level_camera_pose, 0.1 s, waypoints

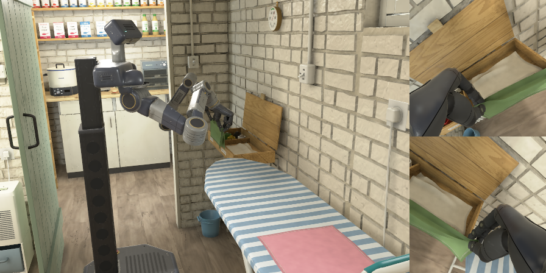R 82 469 1847, -2 100 8, 97 0 23, 0, tips 17 32 124, 24 44 123, 5 42 123, -10 43 56, -22 42 51. L 33 457 2038, 2 99 -10, -97 0 -23, 0, tips 14 -33 123, 18 -46 124, 6 -49 122, -10 -43 56, -22 -42 51. Base. Camera 651, -1 26 96, 100 3 0
R520617712498600508597500523000t500500500i500500500m500500500r500500500l500500500 L508614759502599490403500477000t500500500i500500500m500500500r500500500l500500500 B500500500

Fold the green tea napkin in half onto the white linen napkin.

R520617712498600509597500524000t502526490i494490496m499492495 Lt503483494i502510496m499502499l501500500 B500529499
